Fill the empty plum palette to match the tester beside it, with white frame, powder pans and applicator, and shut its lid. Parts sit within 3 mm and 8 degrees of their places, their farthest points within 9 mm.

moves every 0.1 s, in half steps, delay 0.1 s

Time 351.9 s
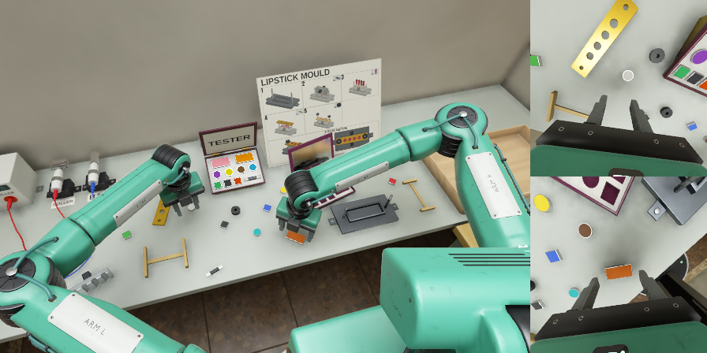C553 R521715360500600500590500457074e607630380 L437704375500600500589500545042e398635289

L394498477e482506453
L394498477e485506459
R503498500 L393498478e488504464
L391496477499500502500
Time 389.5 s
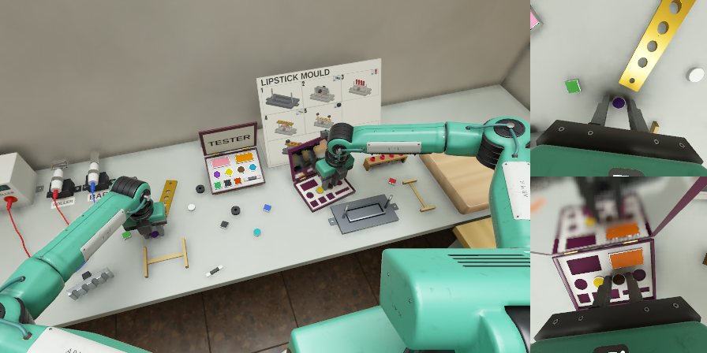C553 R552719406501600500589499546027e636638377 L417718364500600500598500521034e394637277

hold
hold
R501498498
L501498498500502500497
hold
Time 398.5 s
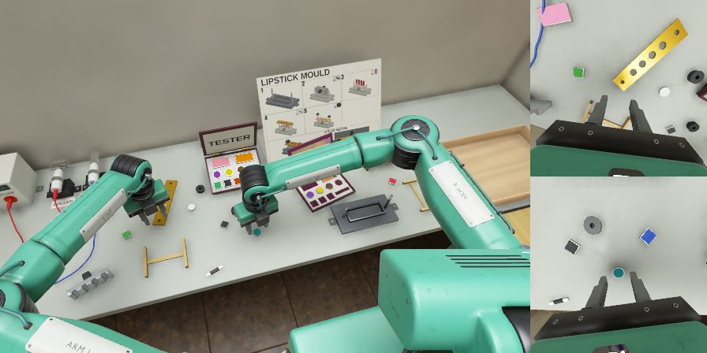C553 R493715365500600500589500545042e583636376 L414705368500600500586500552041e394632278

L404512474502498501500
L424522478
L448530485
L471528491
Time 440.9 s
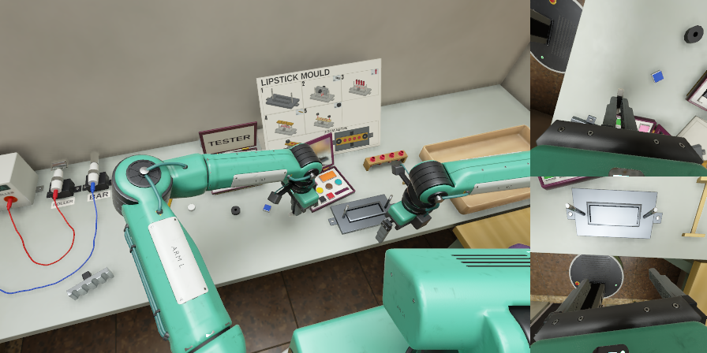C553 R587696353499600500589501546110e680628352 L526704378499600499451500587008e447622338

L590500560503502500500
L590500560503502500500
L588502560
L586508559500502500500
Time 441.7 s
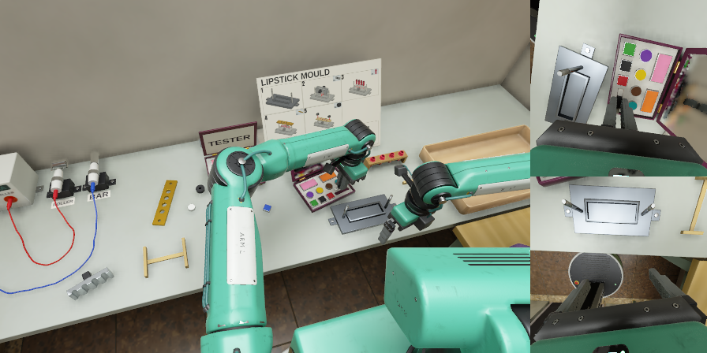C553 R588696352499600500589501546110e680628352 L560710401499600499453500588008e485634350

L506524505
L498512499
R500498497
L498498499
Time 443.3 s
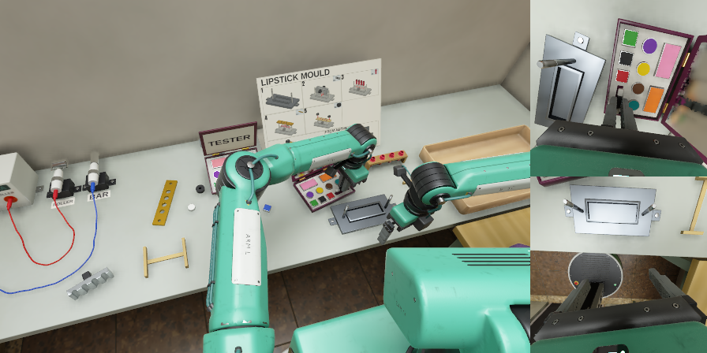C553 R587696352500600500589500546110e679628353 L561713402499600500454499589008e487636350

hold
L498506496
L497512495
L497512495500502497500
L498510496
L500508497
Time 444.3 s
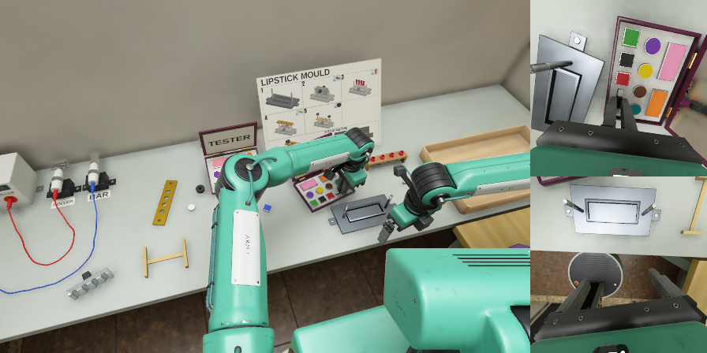C553 R587696352500600500589500546110e679628353 L561717401500600500455500589008e486638350

hold
hold
hold
L500502497500498500510
L500502497500498500505
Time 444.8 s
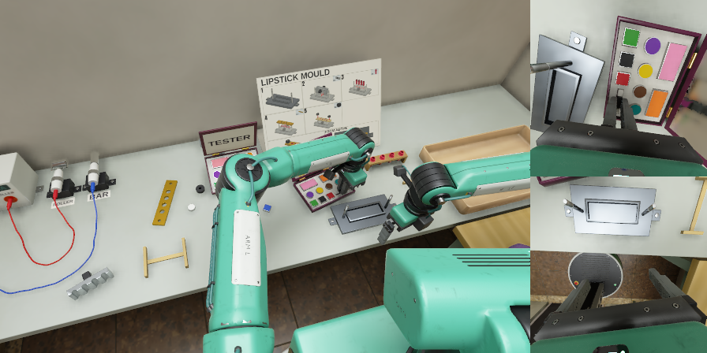C553 R587696352500600500589500546110e679628353 L561717401500600500454500589018e486638350

L500498497501500498500
hold
L497498497
hold
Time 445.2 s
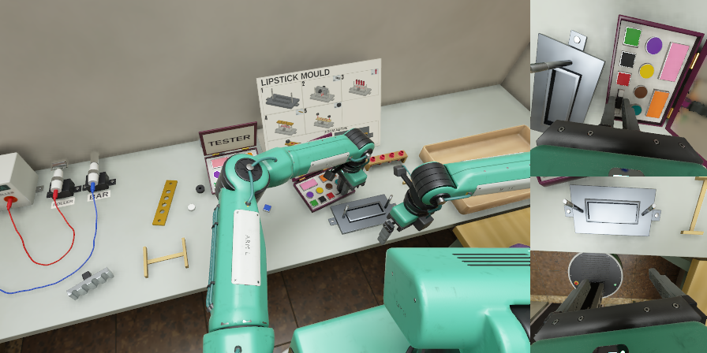C553 R587696352500600500589500546110e679628353 L561717401500600500454500589013e486638350

hold
L500498497
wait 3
L498482499
L497464497500504500527
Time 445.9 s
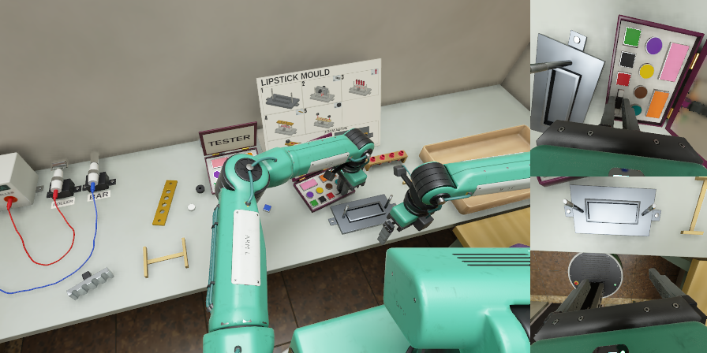C553 R587696352500600500589500546110e679628353 L561716401500600500454500589013e486638350

L490444502500518500500
L481430507500534500500
L467426514500546500500
L456432518500556500500
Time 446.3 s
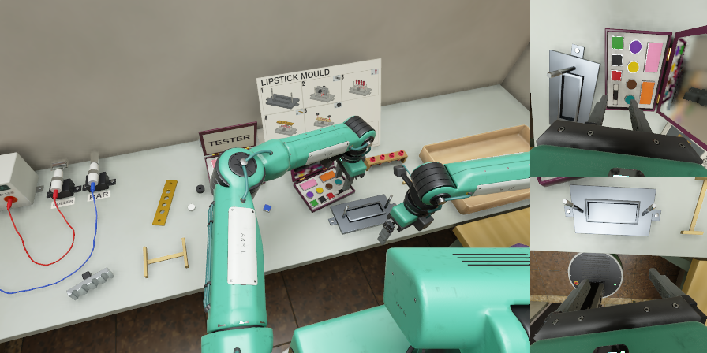C553 R587696352500600500589500546110e679628353 L557703403500600500475500597040e482631350

L447440523500564500500
L441444526500568500500
L438448527499570502500
L438450527499572502500
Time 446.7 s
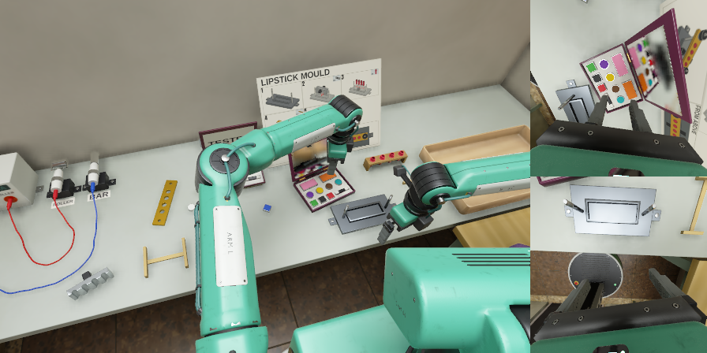C553 R587696352500600500589500546110e679628353 L546691409500600500523500597040e475628348

L437452531500572500500
L439454535500572500500
L440460544500568500500
L446468549500562500500
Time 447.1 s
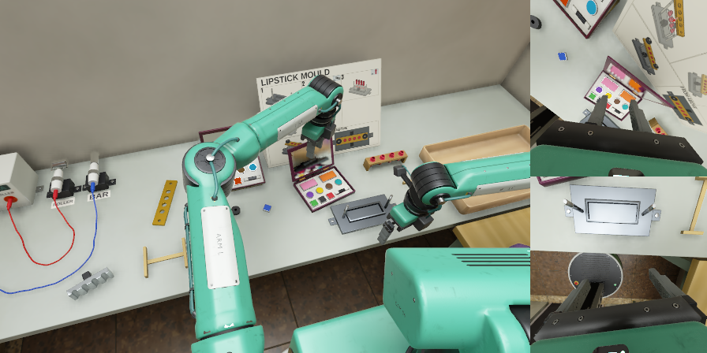C553 R587696352500600500589500546110e679628353 L533682417500600500568500573040e471626347

L452490554500554500500
L462514554502546501500
L475536539502530501500
L489548519502514501500
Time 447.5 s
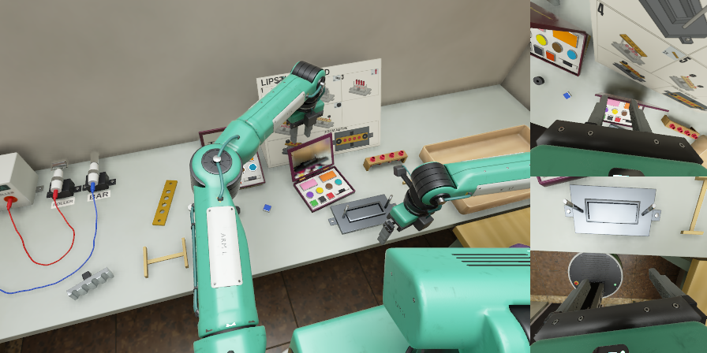C553 R587696352500600500589500546110e679628353 L525684428500600500588500547040e475630349

L493542505
L496528499
L498510496500500500500
hold
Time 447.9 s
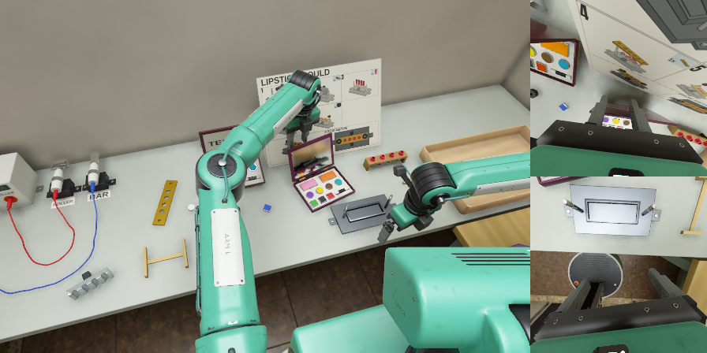C553 R587696352500600500589500546110e679628353 L525691429500600500589500546040e476633349

L500498497
hold
R497498500500500500460
R490500512500502500460
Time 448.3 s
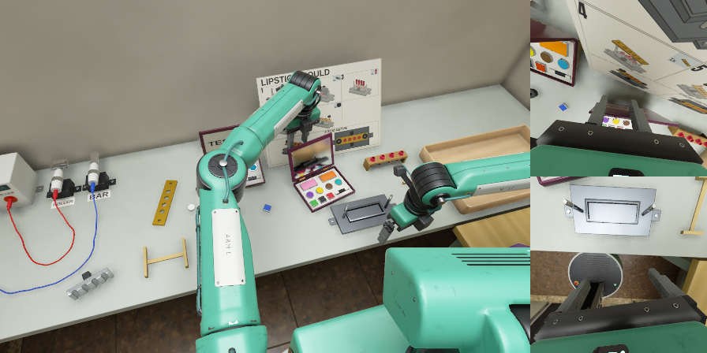C553 R587696352500600500589500546108e679628353 L525691429500600500589500546040e476634349

R482502527500506500460
R473504545496518499460
R464506559494534498460e459494533
R459506565493548496470e454492537
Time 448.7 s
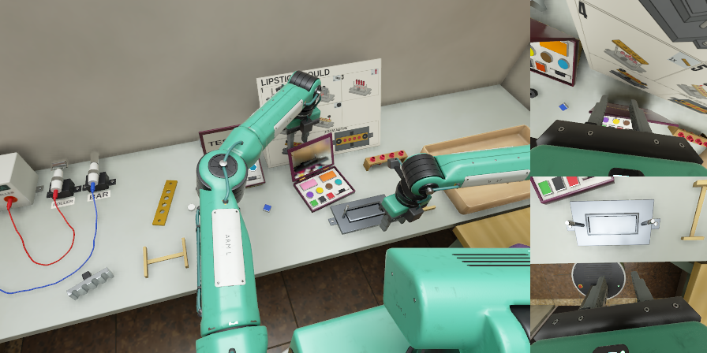C553 R582697362501600497594500533028e673628358 L525691429500600500589500546040e476634349

R459506565491556498500e457498532
R460506563490564499500e460504529
R462506564489568501500e463506526
R460506566489570504500e465506523
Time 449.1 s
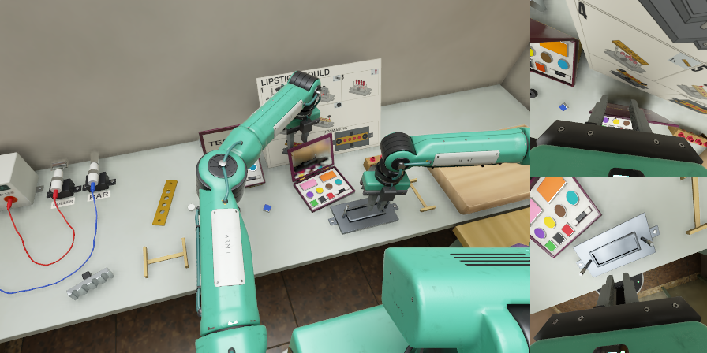C553 R574699376499599490599500488017e665627364 L525691429500600500589500546040e476633349

R460508566489572504500
R459510565491572505500
R460516563491570505500
R463526560492566506500
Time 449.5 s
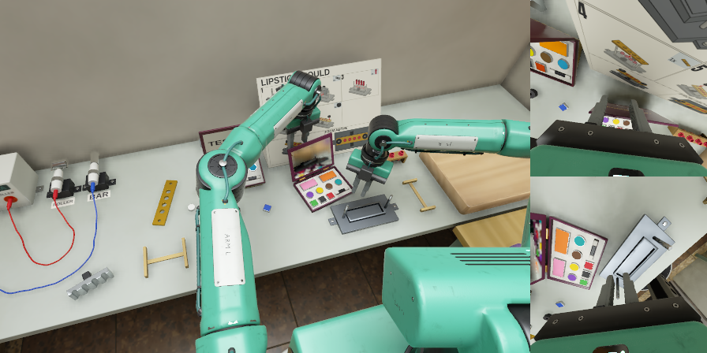C553 R566702390489598485580499440017e658630368 L525691429500600500589500546040e476634349

R467534555494560508500
R472544542495552509500e487524510
R481548529496544507500
R490538512499528504500
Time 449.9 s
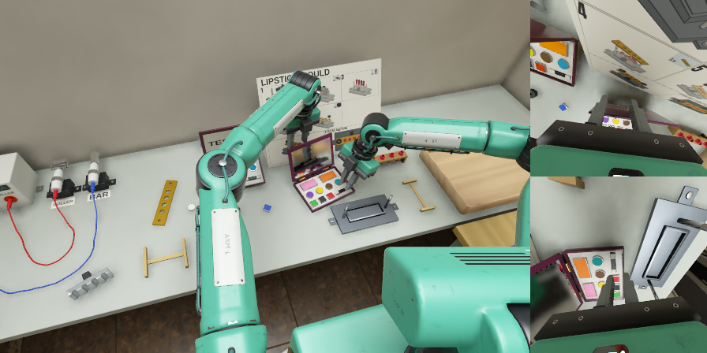C553 R561711400478597487551499414017e655635370 L525691429500600500589500546040e476634349

R496526502502512501500
R498512499
hold
R498498499500500500500
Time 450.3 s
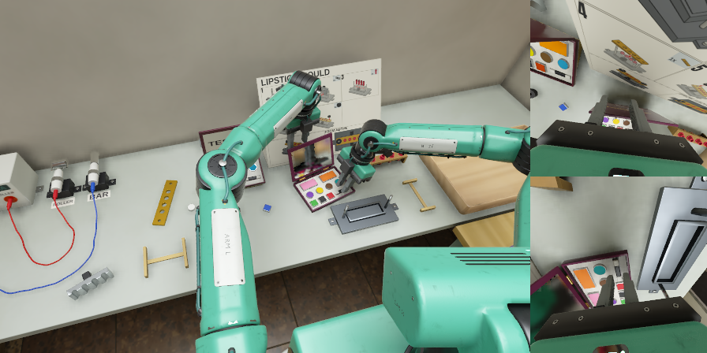C553 R560715401477597488546500411017e655637370 L525691429500600500589500546040e476634349

hold
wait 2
R498508496500500500497
R498516496501500498500
R500518497
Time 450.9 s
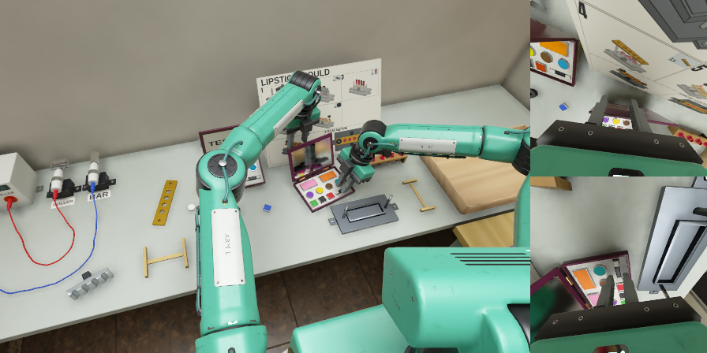C553 R560717401477597488546500411017e655638371 L525691429500600500589500546040e476634349

R500512497
R500506497
hold
hold
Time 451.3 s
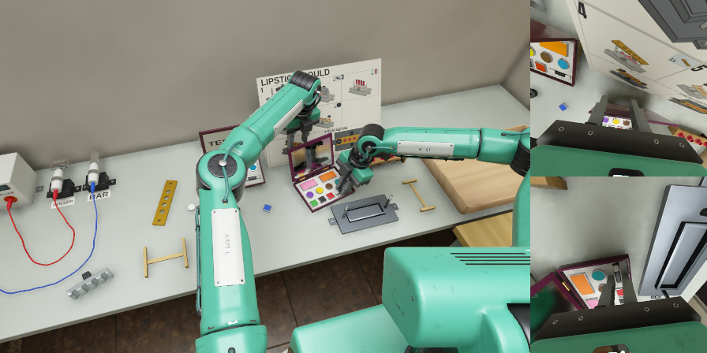C553 R560719401478597489546500411014e654639371 L525691429500600500589500546040e476634349

R500496497500500500495
hold
R498498499500500500497
hold
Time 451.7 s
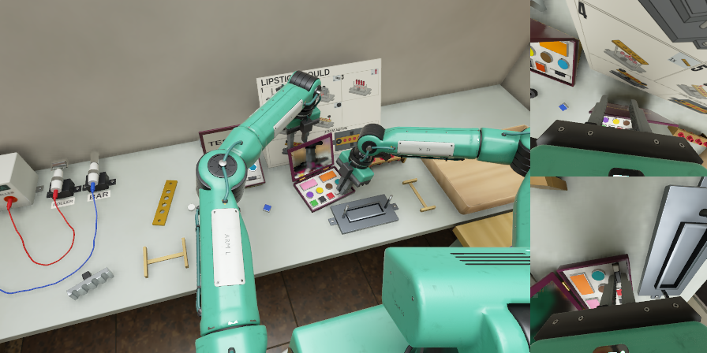C553 R560719401478597488546500411009e655639371 L525691429500600500589500546040e476634349

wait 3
R501498498
hold
R501498498
R500500497
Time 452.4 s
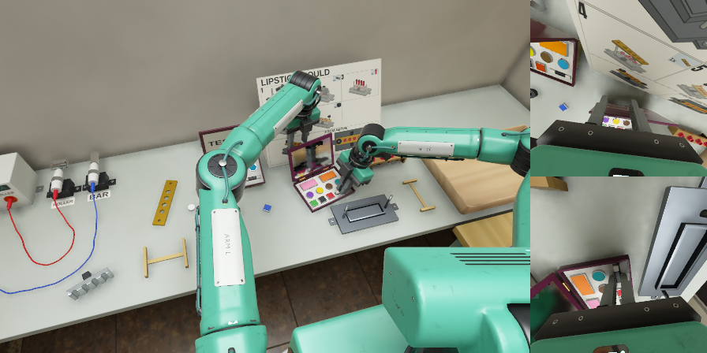C553 R561719401478597488546500411009e655639371 L525691429500600500589500546040e476634349

hold
R500500497500500500505
hold
hold
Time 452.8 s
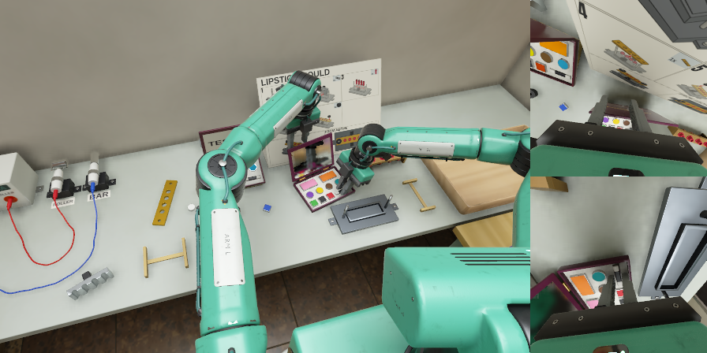C553 R561719401477597488546500411014e655639371 L525691429500600500589500546040e476634349

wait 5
R503484500
R508464499501498498540
R519440493505494494540
R531426482506492490540e520454485
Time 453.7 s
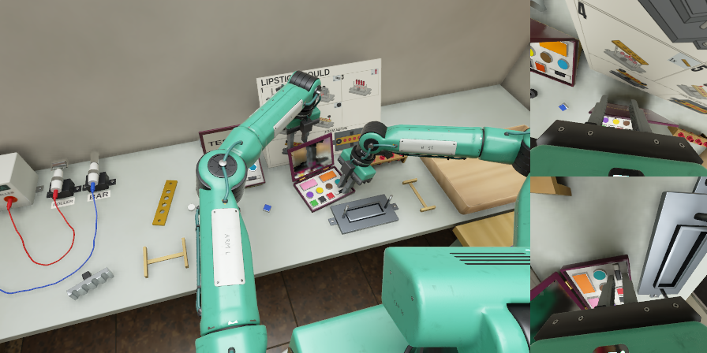C553 R562715401478597489547500412031e657636369 L525691429500600500589500546040e476634349

R545426462509488486540
R557438441509486484540
R566458425509484484529
R568472416510484485500
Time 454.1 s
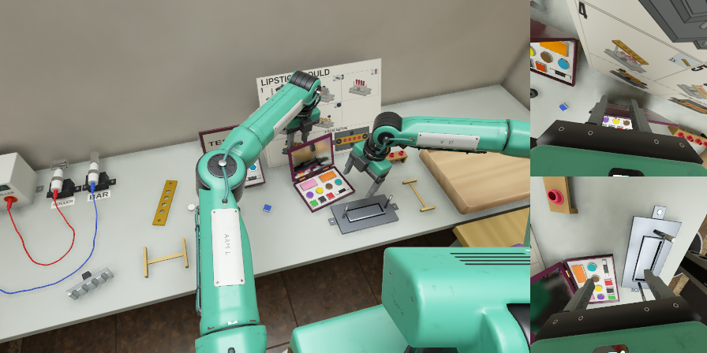C553 R573700392489599493554500416109e666627363 L525691429500600500589500546040e476634349

R568482413510486485500e553486458
R569486414509488486500e554490454
R579486428505492491500e564500442
R588486451502496494500
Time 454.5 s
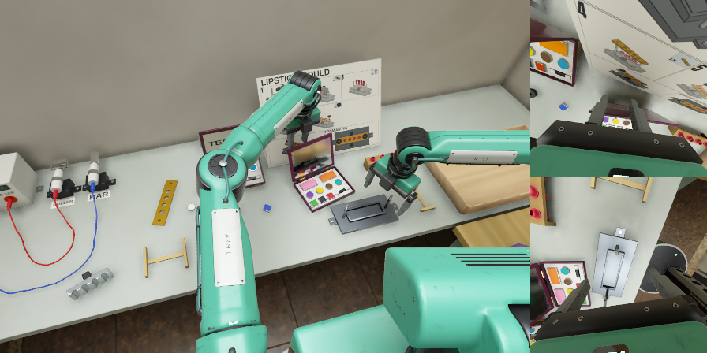C553 R587697375498600500562501422110e679625352 L525691429500600500589500546040e476634349

R585486501
R578490547
R561490577
R544492584
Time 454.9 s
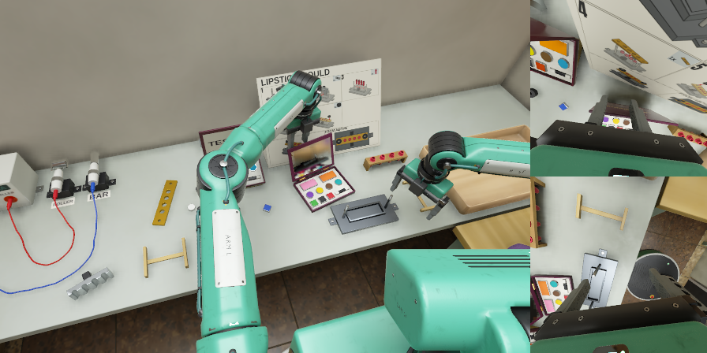C553 R605694378500600500563500422110e690629341 L525691429500600500589500546040e476634349

R534494575
R525494560e492494509
R518494541
R511496525
